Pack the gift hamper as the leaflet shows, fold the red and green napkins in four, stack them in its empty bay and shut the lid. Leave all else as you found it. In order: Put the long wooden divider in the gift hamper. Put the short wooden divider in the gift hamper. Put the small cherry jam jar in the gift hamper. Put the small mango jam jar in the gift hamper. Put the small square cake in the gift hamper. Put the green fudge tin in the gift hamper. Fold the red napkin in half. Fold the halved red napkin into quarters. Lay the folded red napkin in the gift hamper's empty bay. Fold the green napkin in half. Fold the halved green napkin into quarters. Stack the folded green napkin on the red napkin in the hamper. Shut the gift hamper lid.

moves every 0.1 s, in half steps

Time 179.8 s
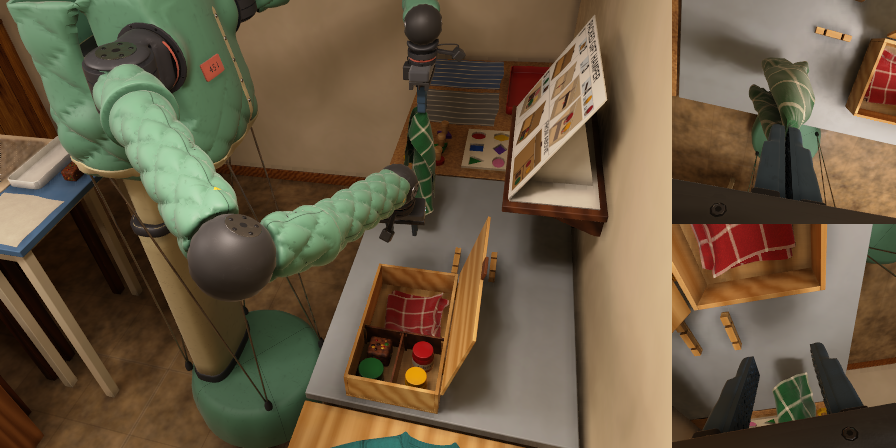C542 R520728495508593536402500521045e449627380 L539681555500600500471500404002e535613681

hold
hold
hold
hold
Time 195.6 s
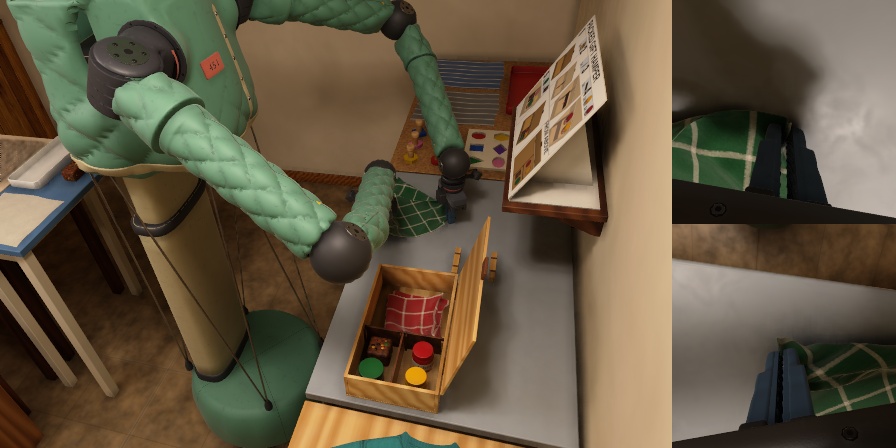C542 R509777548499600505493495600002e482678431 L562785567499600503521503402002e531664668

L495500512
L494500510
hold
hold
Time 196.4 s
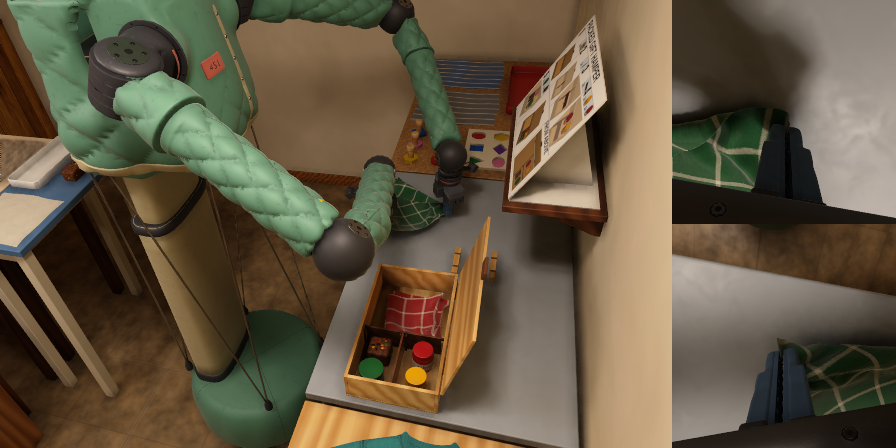C542 R508773549498600505488495599002e483676430 L561781572499600503526503403002e530660673

R487446507500480500500e523462501 L476436545500480500500
R488434509500476500500e525458502 L470426553500476500500
R486432510500476500500e523458503 L464422556500476500500
R490430509500476500500 L466420556500474502500
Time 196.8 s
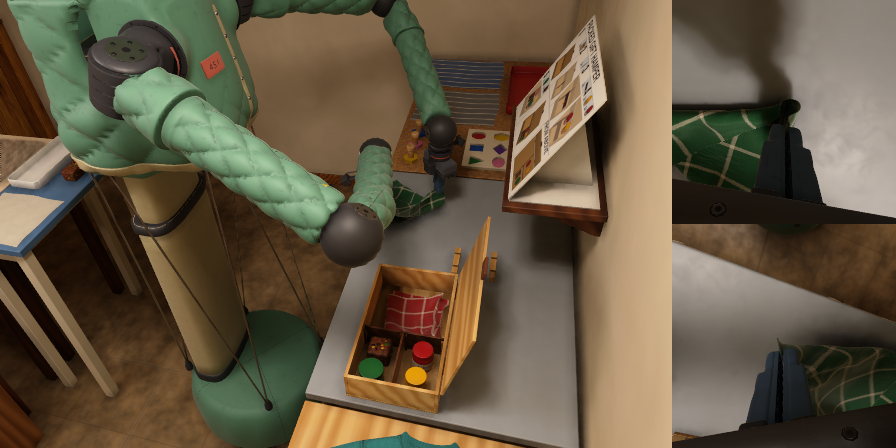C542 R506759551498600504471495596002e488668430 L554766584499600503542503409002e524652688

R490428509500474500500 L464420556500474502500
R490430511500474500500 L462424555500474502500
R493430512500474500500 L462422555502474500500
R493430514500474500500e528450512 L460420555502474500500
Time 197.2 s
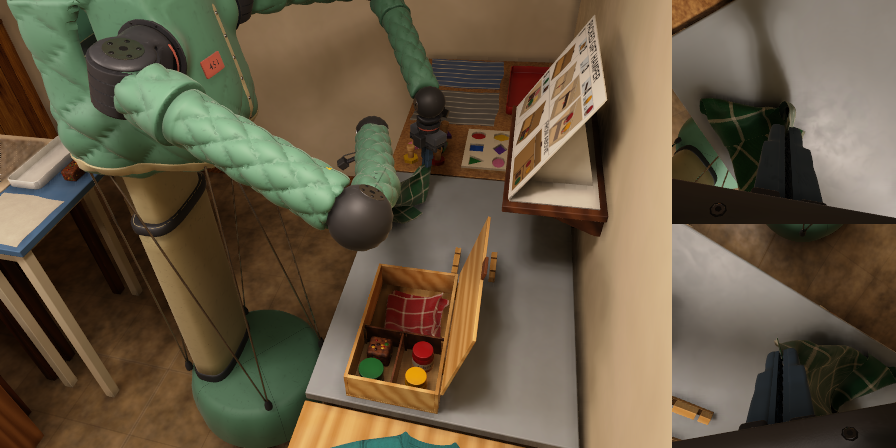C542 R505746553497600504455495589002e492658430 L548751595499600503557503418002e515644703

R497430513500474500500 L458420556500474500500
R497430513500474500500 L458422554500474502500
R497428513500474500500 L457420552500474502500e449458554
R498432515500474500500 L456422548500474500500e448458550
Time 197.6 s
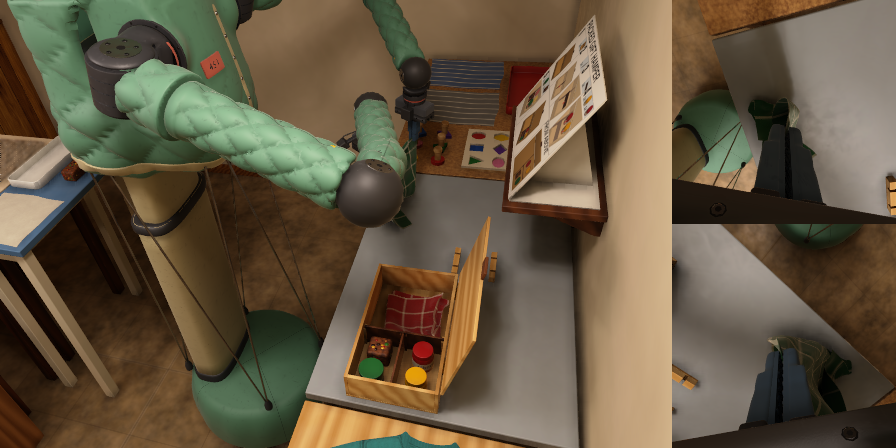C542 R505729557497600503437495577002e497647432 L538732608498600502574503433002e502635717

R500430516500474500500 L456422548500474500500
R500432516498474500500 L454422548500474502500
R500430518500474500500 L452420549502474501500
R501430520500474500500e520454522 L452422547502474500500
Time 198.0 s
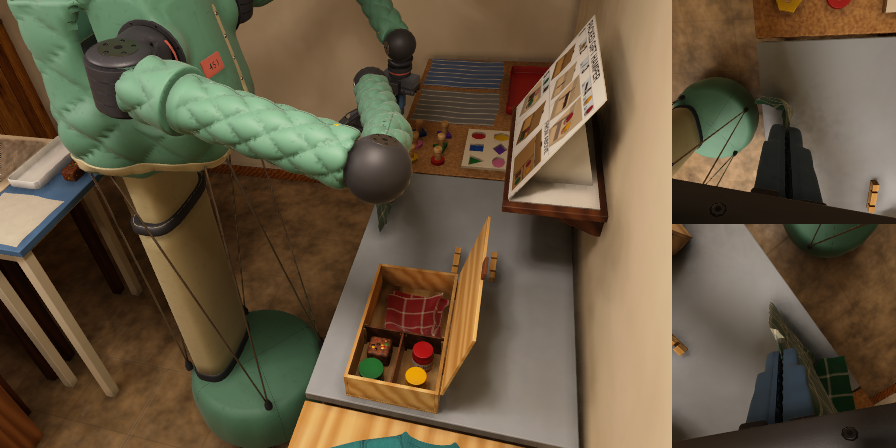C542 R505715561496600502423495563002e501637436 L529716619498600502586503448002e487626729

R500434518500476500500e518456524 L457426542500476500500
R500458510500486500500e512472514 L471454526500486502500
L489482507
hold
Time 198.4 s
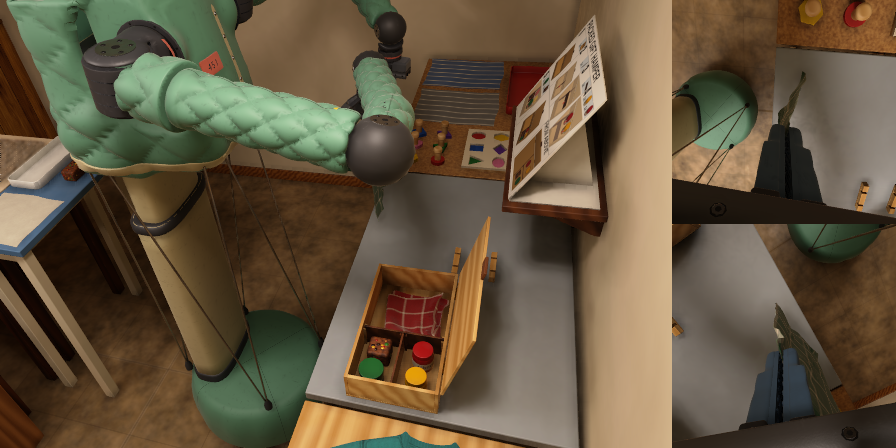C542 R506708563496600502417496556002e503631438 L524708624497600501590503456002e477622735

hold
R498498499
hold
R492496502 L492496502
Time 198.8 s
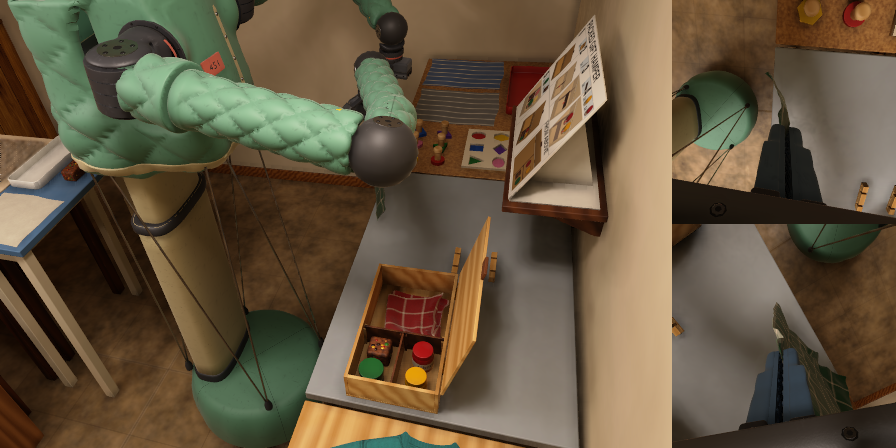C542 R506708563496600502417495556002e504631438 L524708623497600502590504456002e477622735

R492496500
L496498501
L498498499
hold
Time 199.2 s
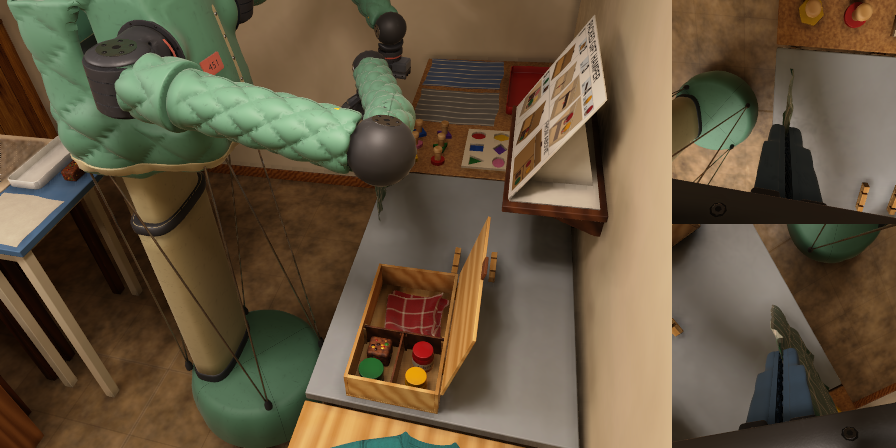C542 R505708563496600502417495556002e504631438 L524708624497600502590504456002e477622735

hold
hold
hold
hold
